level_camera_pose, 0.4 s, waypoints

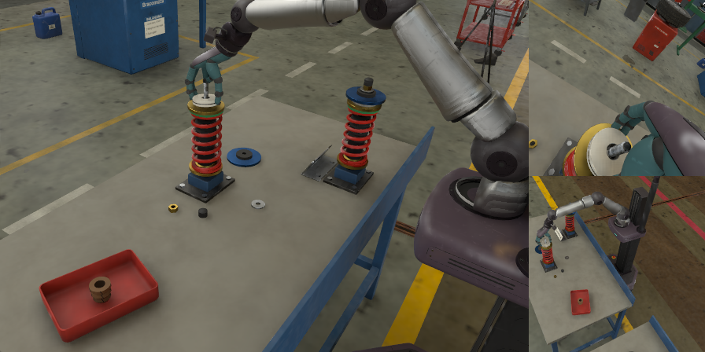R -118 487 1098, 2 99 -16, -84 11 54, 61, tips 15 6 125, 24 82 125, 6 82 125, -10 43 56, -22 42 51. Base. Camera 1502, 4 55 84, 100 -7 0
R470622525502599484416511554061t500500500i500500500m500500500r500500500l500500500 B500500500

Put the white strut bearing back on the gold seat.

R470622525502599484416511554085t501490500i500512500m500516500r500498505l500500503
